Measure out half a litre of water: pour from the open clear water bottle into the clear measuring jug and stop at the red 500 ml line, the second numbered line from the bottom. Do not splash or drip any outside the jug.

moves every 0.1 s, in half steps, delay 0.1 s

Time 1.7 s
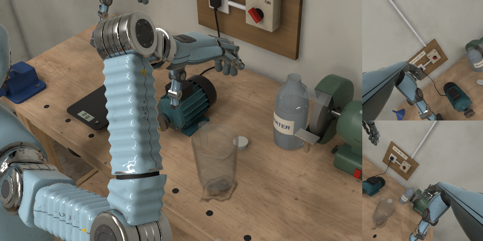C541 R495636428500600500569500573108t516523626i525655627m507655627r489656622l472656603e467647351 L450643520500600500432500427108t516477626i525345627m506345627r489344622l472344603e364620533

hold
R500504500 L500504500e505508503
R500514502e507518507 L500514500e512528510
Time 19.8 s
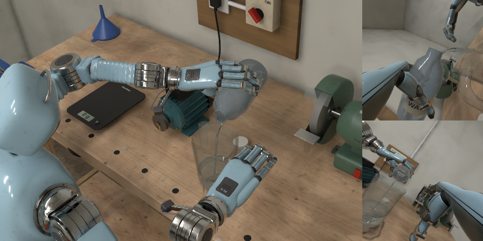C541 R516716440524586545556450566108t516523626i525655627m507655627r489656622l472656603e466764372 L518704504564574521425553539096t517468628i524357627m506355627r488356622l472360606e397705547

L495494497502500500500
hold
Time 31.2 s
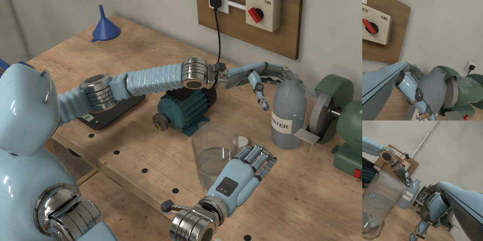C541 R516716440524586545556450566108t516523626i525655627m507655627r489656622l472656603e466764372 L548709511558553438426503433108t516477626i525345628m506345628r488344622l472345603e421709524

L470446533
L473454530
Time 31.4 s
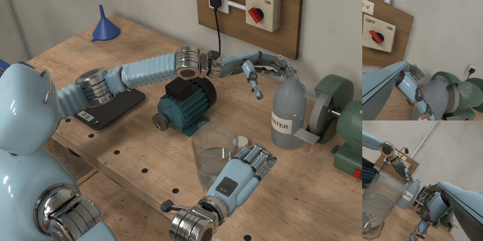C541 R516716440524586545556450566108t516523626i525655627m507655627r489656622l472656603e466764372 L543701516558553438426503433108t516477626i525345628m506345628r488344622l472345603e418705529

R500500500 L478462525
L485474515
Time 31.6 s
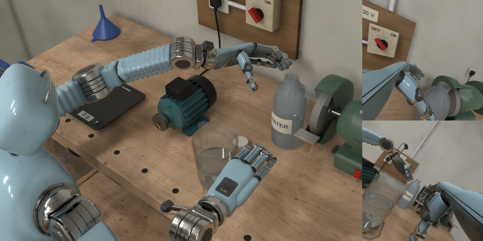C541 R516716440524586545556450566108t516523626i525655627m507655627r489656622l472656603e466764372 L541698518558553438426502433108t516477626i525345628m506345628r488344622l472345603e417704530

hold
L498498502
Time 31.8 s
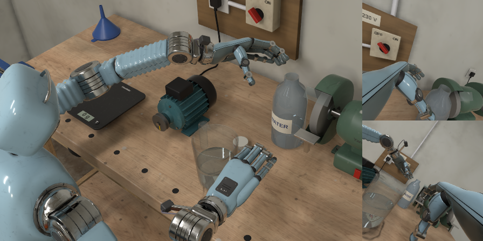C541 R516716440524586545556450566108t516523626i525655627m507655627r489656622l472656603e466764372 L540696520558553438426503433108t516477626i525345628m506345628r488344622l472345603e416703531

hold
L498498500
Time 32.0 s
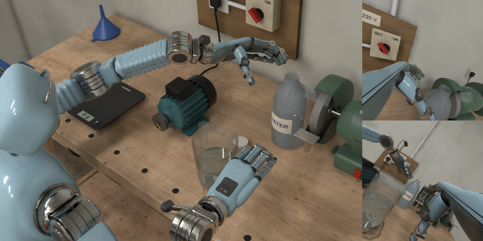C541 R516716440524586545556450566108t516523626i525655627m507655627r489656622l472656603e466764372 L540696520558553438426502433108t516477626i525345628m506345628r488344622l472345603e415703531

hold
hold
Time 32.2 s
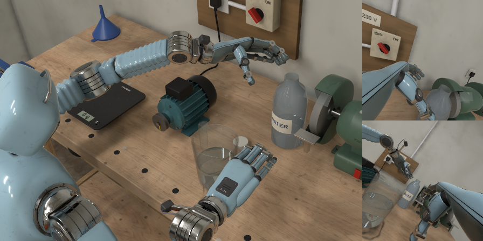C541 R516716440524586545556450566108t516523626i525655627m507655627r489656622l472656603e466764372 L540696520558553438426502433108t516477626i525345628m506345628r488344622l472345603e415703531

hold
hold
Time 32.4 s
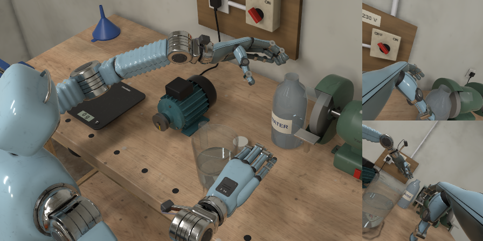C541 R516716440524586545556450566108t516523626i525655627m507655627r489656622l472656603e466764372 L540696520558553438426502433108t516477626i525345628m506345628r488344622l472345603e415703531

hold
hold
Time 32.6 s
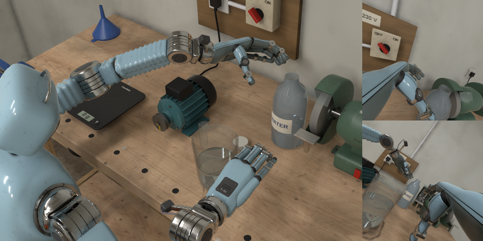C541 R516716440524586545556450566108t516523626i525655627m507655627r489656622l472656603e466764372 L540696520558553438426502433108t516477626i525345628m506345628r488344622l472345603e415703531

hold
hold
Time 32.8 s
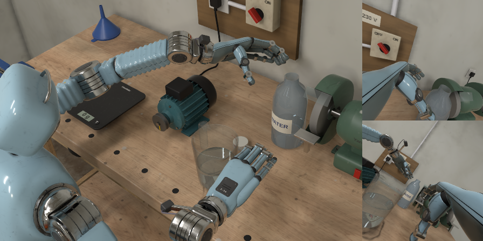C541 R516716440524586545556450566108t516523626i525655627m507655627r489656622l472656603e466764372 L540696520558553438426502433108t516477626i525345628m506345628r488344622l472345603e415703531

hold
hold
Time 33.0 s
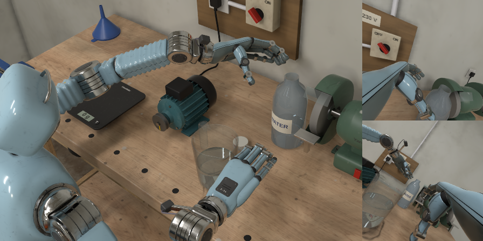C541 R516716440524586545556450566108t516523626i525655627m507655627r489656622l472656603e466764372 L540696520558553438426502433108t516477626i525345628m506345628r488344622l472345603e415703531

hold
hold
